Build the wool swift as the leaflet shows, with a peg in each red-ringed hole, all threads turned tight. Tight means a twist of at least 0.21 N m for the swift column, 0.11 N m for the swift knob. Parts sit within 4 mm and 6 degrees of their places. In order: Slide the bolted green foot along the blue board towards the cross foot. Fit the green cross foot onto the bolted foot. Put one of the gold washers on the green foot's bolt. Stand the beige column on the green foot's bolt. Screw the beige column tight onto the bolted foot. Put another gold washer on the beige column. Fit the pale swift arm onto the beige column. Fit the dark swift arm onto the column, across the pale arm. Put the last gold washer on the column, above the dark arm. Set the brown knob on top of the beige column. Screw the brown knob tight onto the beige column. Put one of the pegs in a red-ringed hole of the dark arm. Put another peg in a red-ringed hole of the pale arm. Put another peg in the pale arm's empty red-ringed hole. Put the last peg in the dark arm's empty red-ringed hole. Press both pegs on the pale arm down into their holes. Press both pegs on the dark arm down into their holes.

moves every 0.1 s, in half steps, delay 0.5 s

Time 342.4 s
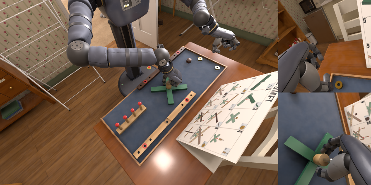C558 R524645352474596497596526512037t515521624i524573625m506573625r490540566l479539559e438571343 L600628383522593472407529524022t516479607i517428608m506457574r490460566l479461559e584610480

R496500502500418500500e538498509
R498500500500442500500
R500500498500472500500
R500500500
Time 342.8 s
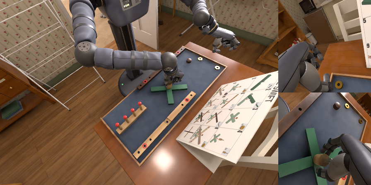C558 R524645352483596480561526575037t515521624i524573625m506573625r490540566l478539560e444574344 L600628383522593472407529524022t516479607i517428608m506457574r490460566l479461559e584610480

hold
hold
R498498500t500505500i500493500m500496500
Ri500491500
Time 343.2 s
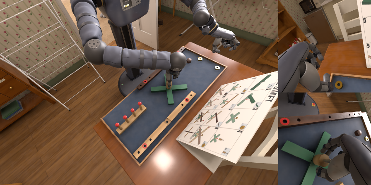C558 R524645352498597474507526596037t515521624i524573625m506573625r490540566l478539560e452574346 L600628383522593472407529524022t516479607i517428608m506457574r490460566l479461559e584610480

Rt500505500i500495500m500496500
Rt500499500i500501500m500495500
Rt500501500i500498500m501500500
R500502498500504500500t500506499i499495499m500498499r500500499l501500499
R500502498500528500500t501511497i499493498m500496498r500500497l501500497
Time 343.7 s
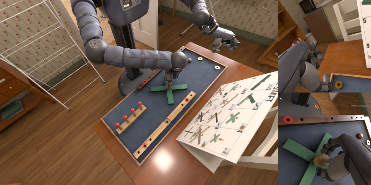C558 R524645352499597474504526596034t515522624i524571625m506572625r490540566l478539560e452574346 L600628383522593472407529524022t516479607i517428608m506457574r490460566l479461559e584610480

R502502498500558500500
R502502498500586498500t502511497i499493498m500495498r500500497l501500497e460498489
R502502496500604498500m500494499r500500497l501500497
R502502496500608500500t502512497i499493498m499494498
R502502494500604500500t502513497i499492498m499493498r500500497l500500498e464486491
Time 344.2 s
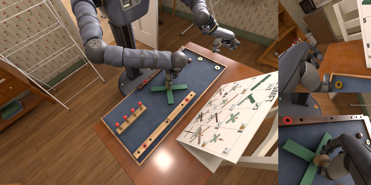C558 R524645352498597474507526596028t515525624i524567626m506569625r490540565l479539559e452574346 L600628383522593472407529524022t516479607i517428608m506457574r490460566l479461559e584610480

R500502494498600500500l500500498
R500502494498598500500r500501497l500501498
R498502494500598502500l500501498
R496502494500598502500t502511498i498493499m500495499r500501498
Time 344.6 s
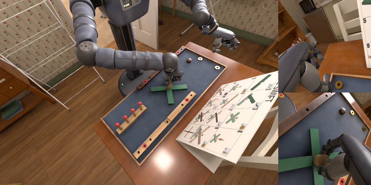C558 R524645352483597481565526571027t515526624i524567625m507569625r490540561l479539555e444574344 L600628383522593472407529524022t516479607i517428608m506457574r490460566l479461559e584609480

R496502494498598502500t501509498i498494499r500501498l500501499
R496502496498602502500t501510498i498492499
R494502496500608500500t501512497i499491498m500493498r499501499l500501499
R494502496500612500500r499502499
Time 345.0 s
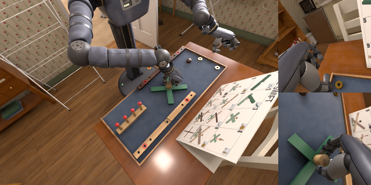C558 R524645352474597498596526508026t515526624i524567625m506568625r490540558l479540553e438571343 L600628383522593472407529524022t516479607i517428608m506457574r490460566l479461559e584609480

R494502496500614502500
R492502498500616502500t500513497m500494498e546520513
R492502500500616502500e546520515
R494502500502616502500e546526519
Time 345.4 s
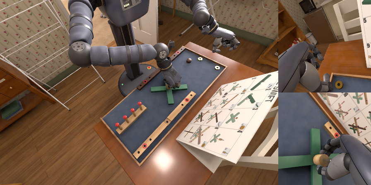C558 R524645352480597516576526440027t516526624i524567626m506569625r490541556l478541551e438572343 L600628383522593472407529524022t516479607i517428608m506457574r490460566l479461559e584609480

R494502502502616502500
R494502504500600502500
R494502504500580500500
R496502502500548500500
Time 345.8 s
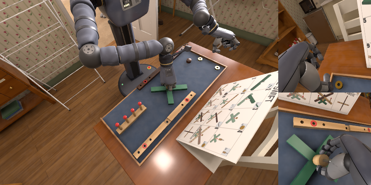C558 R524645351502597525493525404026t516526624i525567626m506568625r490543556l478542551e447579346 L600628383522593472407529524022t516479607i517428608m506457574r490460566l479461559e584610480

R498502502500518500500
hold
R498502502502500500500
hold
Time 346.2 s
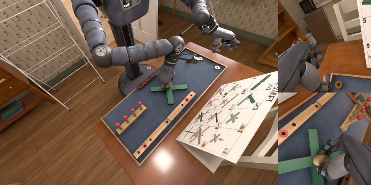C558 R524645351517597519434525429026t515525624i525566626m506567625r490543556l478542551e453584350 L600628383522593472407529524022t516479607i517428608m506457574r490460566l479461559e584610480

Rt501512497i498494498m500496499
R498500502t501505499i499497499m500498499
R498498502500496500500t500499500i500501500m500501500
R500498500500476500500t500498500i500502500m500502500e494486492
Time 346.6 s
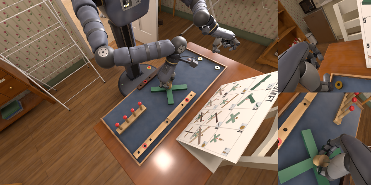C558 R524645351520597515424525440026t515525624i525566625m506567625r490543556l478542551e455586351 L600628383522593472407529524022t516479607i517428608m506457574r490460566l479461559e584610480

R500500500498450500500t500497500i500503500m500503500
R502498500496422502500t499497500i500504500m500504500
R504498500494402502500e472468480
R504500500494394502500t500499500i500503500r500499502l500499501
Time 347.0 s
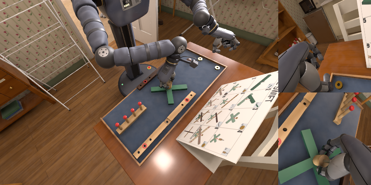C558 R524645351520597516424525440027t515525624i524566625m506568625r490543556l478542551e455586351 L600628383522593472407529524022t516479607i517428608m506457574r490460566l479461559e584610480

R504500500492392500500r500498506l501498505
R502498502492390498500i499501500r500499505l500499504e450472481
R502498504494390498500r500499503l500499503
R502498502494392496500r501498504l500500502e444472485
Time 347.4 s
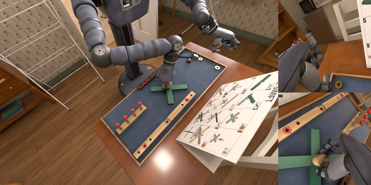C558 R524645352508598521466522409036t515521624i525571625m506572625r490543556l478542551e451581348 L600628383522593472407529524022t516479607i517428608m506457574r490460566l479461559e584610480

R500500502494392494500
R498498502496400492500r500499503l501500502e452472491
R500498502498408492500r500501502l501499503e470466493
R500500502500416494500
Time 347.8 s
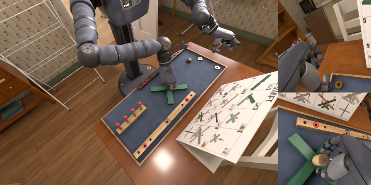C558 R524645352494598516535517408037t515521624i524573625m506572625r490541561l478540555e444576345 L600628383522593472407529524022t516479607i517428608m506457574r490460566l479461559e584609480

R500500500500424494500r500501501l500500502e494470496
R500498498500432494500
R500498498500434494500
R500500500502432496500e500534504
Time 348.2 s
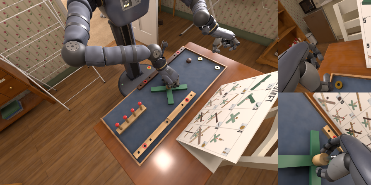C558 R524645352489599505590512458037t515521624i524573625m506572625r490539565l478539557e433570342 L600628383522593472407529524022t516479607i517428608m506457574r490460566l479461559e584609480

R500500500502432496500e498564510
R500500500502430494500e506572514
R498500500504418494500e530568517
R498500500504402496500
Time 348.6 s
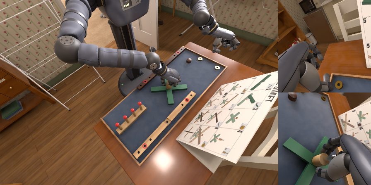C558 R524645352492600498598508518037t515521624i524573625m506572625r490540566l479539560e431565341 L600628383522593472407529524022t516479607i517428608m506457574r490460566l479461559e584609480

R500500500504406496500
R502500498504424496500
R500500500502454498500
R498498500500482500500
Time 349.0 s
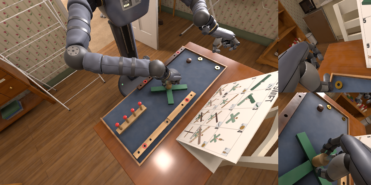C558 R524645351496600497580504560037t515521624i524573625m506572625r490540566l479539560e431575343 L600628383522593472407529524022t516479607i517428608m506457574r490460566l479461559e584609480

hold
R500500500
Rt500503500i500497500m500498500
Rt500511500i500489500m500490500
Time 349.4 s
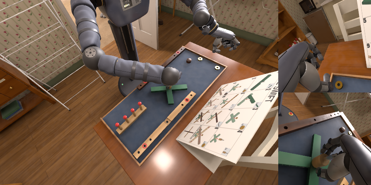C558 R524645352501600500530499595037t515521624i524573625m506572625r490540566l479539560e445582347 L600628383522593472407529524022t516479607i517428608m506457574r490460566l479461559e584610480

R502502498500500502500t500512500i500488500m500489500
Rt500503500i500499500m500499500
R500502498t501513495i499495497m500496497r500500498l500500498
Rt503526490i498489495m499490495r500500497l501500497
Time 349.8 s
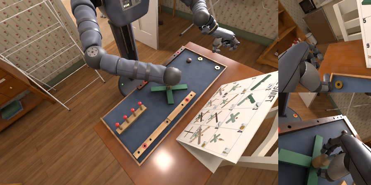C558 R524645352501600500526500596037t515521624i524573625m506572625r490540566l479539560e447582347 L600628383522593472407529524022t516479607i517428608m506457574r490460566l479461559e584610480

Rt503532486i498484494m499485493
Rt503531488r500500497l501501497
Rt503531488i497482495m500484494r500500497
R500500500l500500498
